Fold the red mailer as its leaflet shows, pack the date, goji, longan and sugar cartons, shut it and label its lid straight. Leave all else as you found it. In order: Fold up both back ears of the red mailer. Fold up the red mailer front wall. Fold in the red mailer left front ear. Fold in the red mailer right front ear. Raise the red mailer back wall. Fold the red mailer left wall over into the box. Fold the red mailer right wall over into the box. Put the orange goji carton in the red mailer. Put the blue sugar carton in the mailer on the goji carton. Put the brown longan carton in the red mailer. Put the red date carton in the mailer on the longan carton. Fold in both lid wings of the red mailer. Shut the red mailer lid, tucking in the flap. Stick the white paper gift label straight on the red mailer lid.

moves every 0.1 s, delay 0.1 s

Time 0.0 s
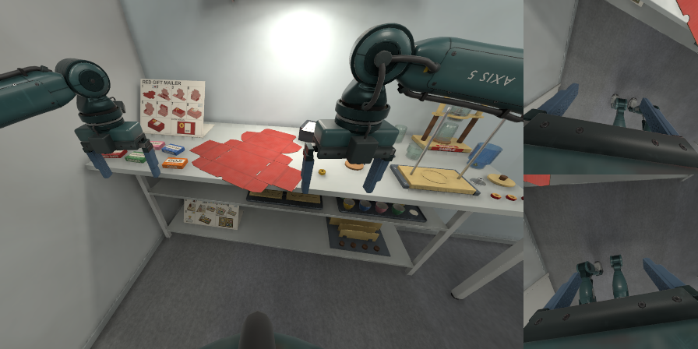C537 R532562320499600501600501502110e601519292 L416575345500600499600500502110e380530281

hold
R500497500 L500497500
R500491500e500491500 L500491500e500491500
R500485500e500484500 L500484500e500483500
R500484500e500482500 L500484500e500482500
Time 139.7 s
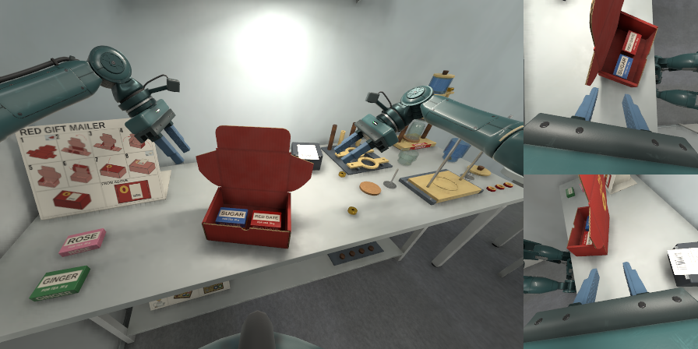C537 R552573369425566495493499600044e601540297 L447566355542591501502501400044e388532290

B495531474
B496527477
B496523480
B497518485
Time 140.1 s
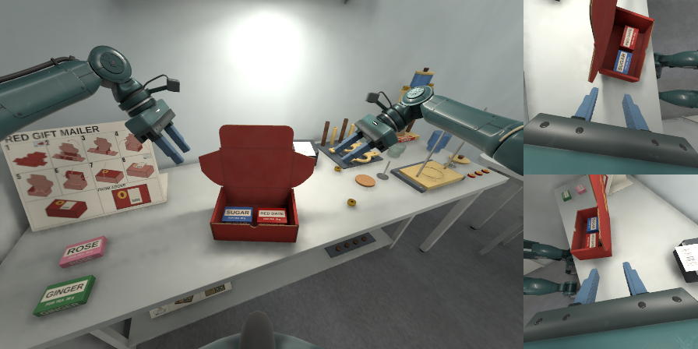C537 R552573369425566495493499600044e600540296 L447566355542591501502501400044e387532291

B498512490
B499506495
hold
hold
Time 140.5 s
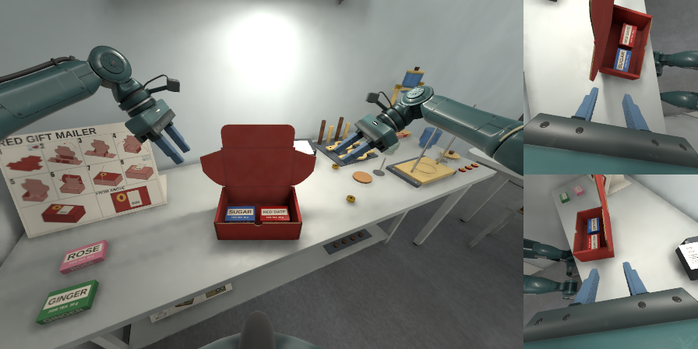C537 R552573369425567495493499600044e601539297 L447567355542591501502501400044e388532290

hold
hold
R487500499500501500494 L509499514500500500494
R474501498500502500500 L518500528
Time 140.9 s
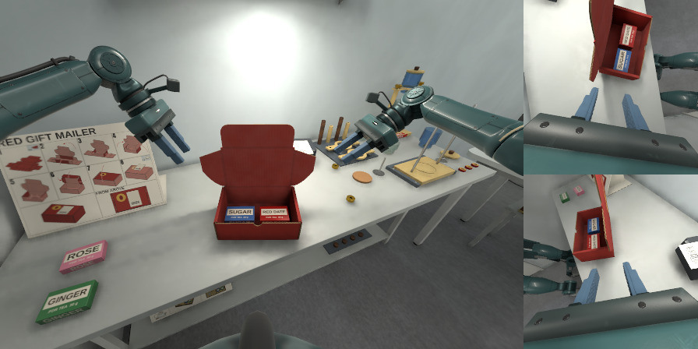C537 R552573369425566495493499600044e601539297 L447566355542591501502501400044e388532290

R470504498500503500500 L523509528
R471506498500503500500 L522518521
R473510499500503500500 L517522511501500500500
R475515500500503500485e497502502 L513522504501501500478
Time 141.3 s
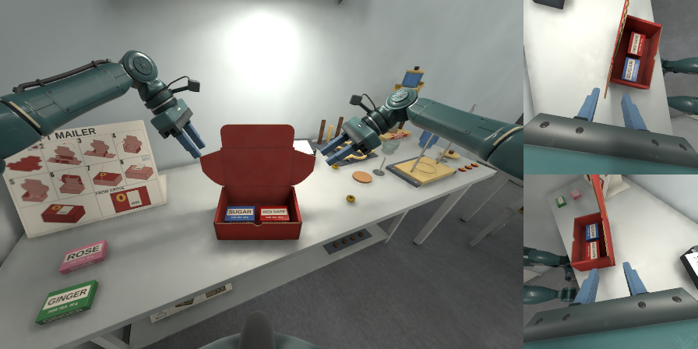C537 R539575368425567498497499600038e601541297 L457571366542591501501500400038e400535300

R478517499 L508517501
R481515499500501500487 L505510500
R487513499 L502505499
R492507500501500500483 L501501499500499500484
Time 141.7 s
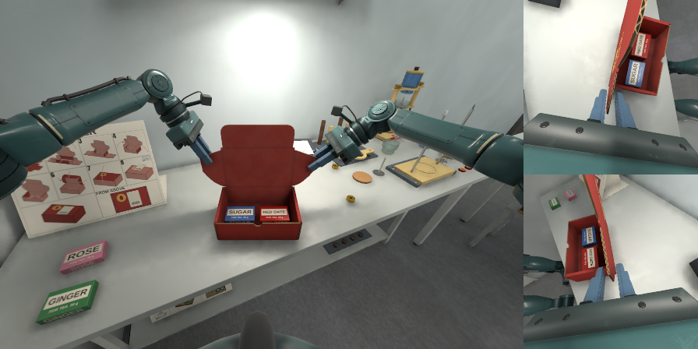C537 R530581368426567500499500600017e599542298 L460578367542591501501501400016e401537300

R496503500
hold
hold
R500501499499501500500 L500500500500499500500
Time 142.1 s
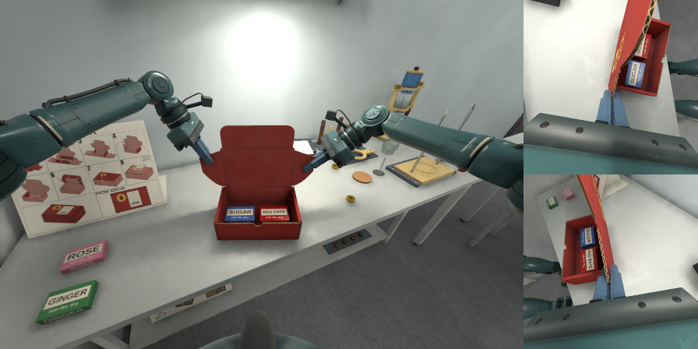C537 R528583368426567501499499600002e599543298 L460578366542591501501501400002e401537300

R500501497499507500500 L500500498500493499500
R500501493500515500500 L501500495501485499500e485497491
R499502491500523499500 L501500493501477499500e480493486
R498502490499527500500e523484478 L502500493500472499500
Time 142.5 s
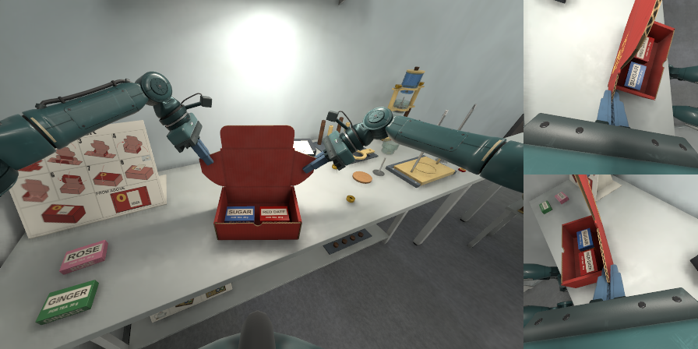C537 R528583366427567513516498599002e607542292 L460578365541591508517501401002e396535297

R497502490498529500500 L503500493500471499500
R496502491498528499500 L503500494499472499500
R496502493498524499500e499466494 L503500495499475499500
R497502494498519500500e493468499 L503500496500480500500
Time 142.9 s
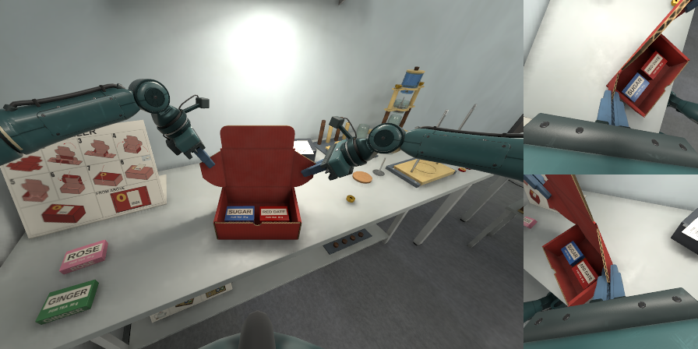C537 R526583362438566542555498583002e611530286 L461578362535590525556501417002e391532293

R497503495498518499500e494481501 L503500497500482500500
R496503494498519499500e497498503 L503500497499481500500
R494503495498521499500e498513507 L504500497500479500500
R494503496498523500500e493516512 L505500497500477500500
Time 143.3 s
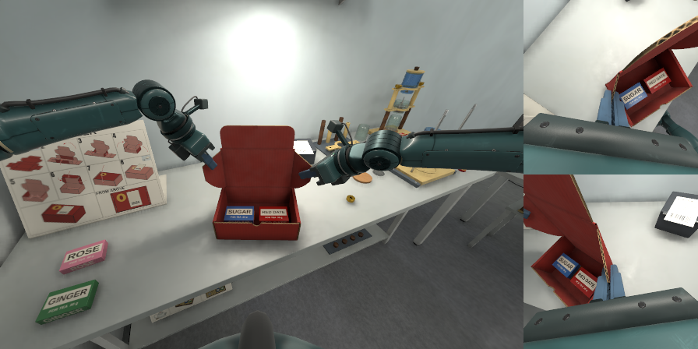C537 R525582360452566558576499564002e610528286 L463578360527590534578501437002e391529293

R493503497498525500500 L506500497499475499500
R492503497499528500500 L506500497499472499500
R491503498499530500500 L507500498499470500500
R491502499499529500500e460497529 L508500498499470500500
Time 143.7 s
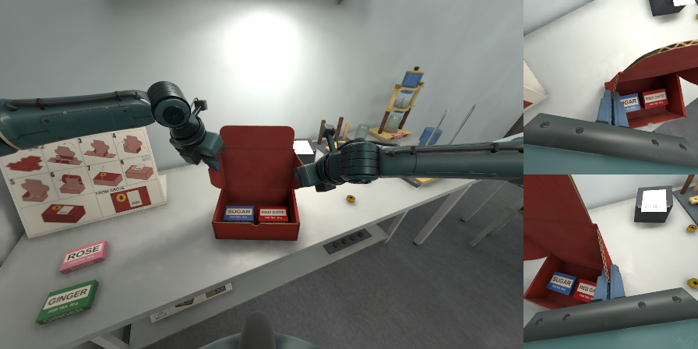C537 R521582358478565572596500529002e601530296 L465578359512590542596501472002e397525296

R492502500499527500500 L507501499499473499500
R493502501499524500500 L506501500500477499500
R495503500502515500500 L504501498502485499500
R498504498505507500500 L501503495505493500500
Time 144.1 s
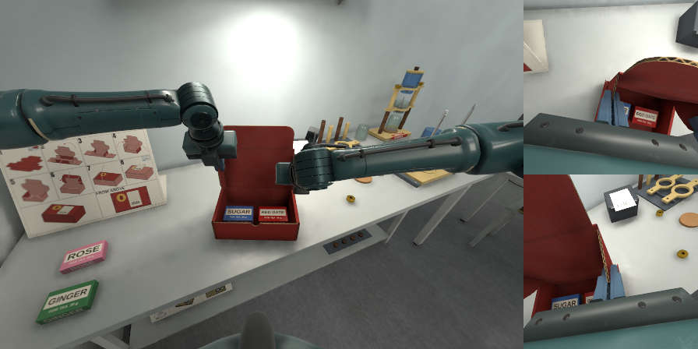C537 R518583357506565576600501492002e586530304 L468578358496590544600500510002e404523300

R500507495510502500500 L500505491510499500500e493497495
R501509492514499499500 L499507488515501500500
R502511491517497499500e497512503 L499509486517503501500
R503512491518497499500e495513504 L499510486519504502500
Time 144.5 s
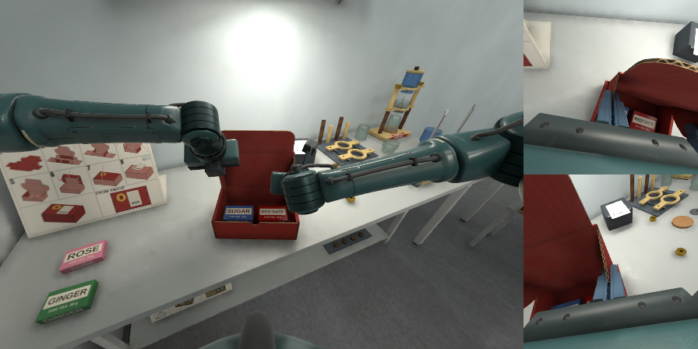C537 R517585355506549587600502492002e585533306 L468580354495579561599498511002e400523297

R503512492518497499500 L499511486518504502500
R503512493516497499500 L499511488516504502500
R502509496510498499500 L500507493510503501500
L500503498503501501500
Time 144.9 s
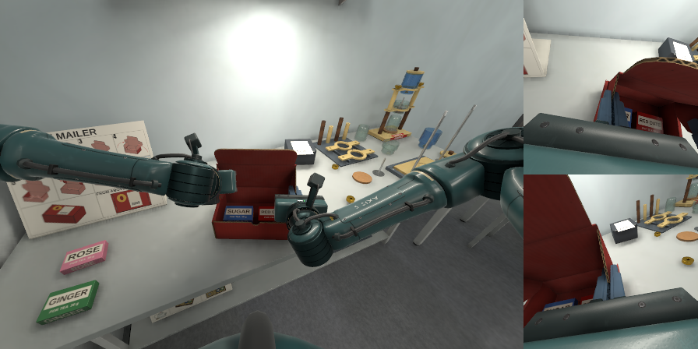C537 R518589351501526597600502498002e583540307 L468584349497562579600498505002e398527297

hold
hold
hold
L501500501500500500522
hold
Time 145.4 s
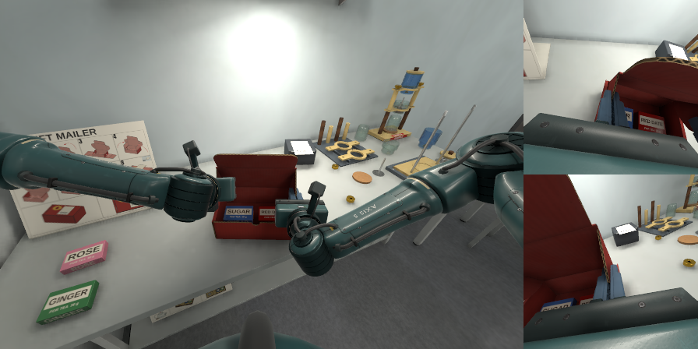C537 R518589351501522597600501499002e583541307 L468585348498559581600498504004e398528297

hold
hold
hold
hold
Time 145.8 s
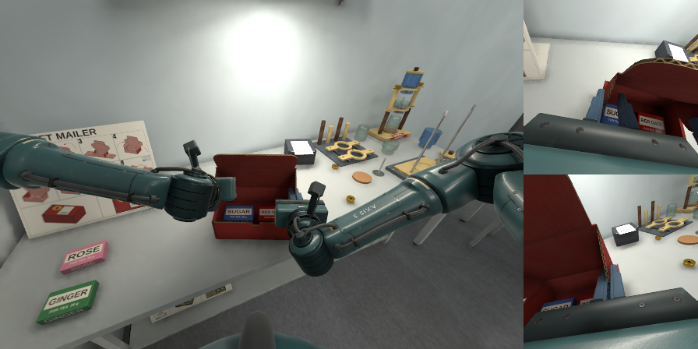C537 R518589351501522597600501499002e583541307 L468585348498559581600498504024e398528297

L499499498
L495487486499501501500
L490474474499503501500
L482473479497511505500
L476478491494520510500e460485457
